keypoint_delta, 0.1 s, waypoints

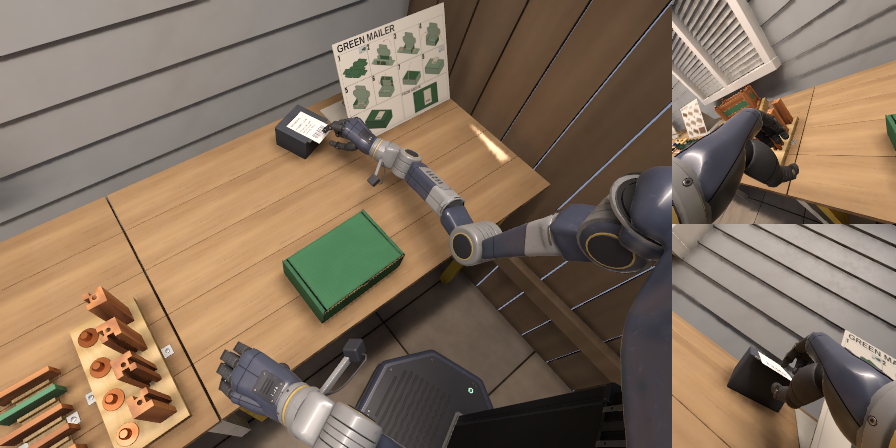R 41 818 773, -70 57 43, -49 -82 30, 15, tips 15 26 124, 15 69 125, 6 44 74, -10 40 66, -22 39 59. L -87 682 124, -23 93 30, 86 34 -38, 41, tips 15 -19 125, 21 -75 125, 4 -75 125, -13 -76 122, -28 -77 110. Base. Camera 896, 6 86 51, 100 -7 0

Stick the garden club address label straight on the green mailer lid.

R493500504502504498497497501t500498501i500502501m500501501r500500500l501500500 L501499501505502496497500501t499501499i500500500m500500500r500500500l500500500 B500500500
